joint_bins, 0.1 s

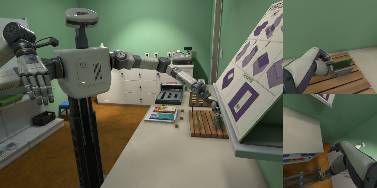R joints 73 72 -36 124 -101 99 -136, 457 -326 383, 0 0 -100, 100 0 0, 96, tips 15 -12 123, 21 106 124, 4 106 125, -13 107 122, -28 104 102. L joints 51 74 -74 74 69 -15 67, 619 552 73, 42 -40 -82, -74 -67 -5, 0, tips 15 -40 124, 23 -53 125, 5 -53 125, -10 -40 63, -21 -39 57. Torso joints 774. Base. Camera 1125 -457 559, -74 60 -29, 64 76 -5

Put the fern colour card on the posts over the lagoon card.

128 128 128 128 128 128 128 255 128 128 128 128 128 128 128 128 128 128 128 128 128 128 128 131 132 130 133 130 122 127 0 128 128 128 128 128 128 128 128 128 128 128 128 128 128 128 128 128 128 128
